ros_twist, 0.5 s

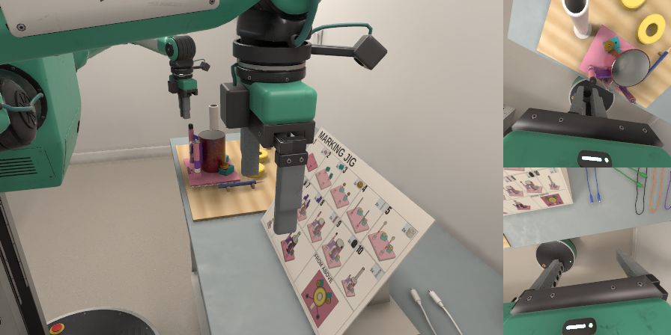R 424 -549 384, 0 0 -100, 0 -100 0, 110. L 428 300 197, 1 1 -100, 32 -95 0, 15. Base. Camera 312 -871 579, 26 86 -44, 96 -28 2

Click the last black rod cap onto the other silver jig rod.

right_twist: {linear: {x: -0.001, y: 0.000, z: 0.000}, angular: {x: 0.00, y: 0.00, z: 0.00}}
right_gripper: {position: 0.110}
left_twist: {linear: {x: 0.016, y: -0.142, z: 0.005}, angular: {x: 0.01, y: 0.01, z: 0.39}}
left_gripper: {position: 0.008}
cmd_vel: {linear: {x: 0.000, y: 0.000}, angular: {z: 0.000}}
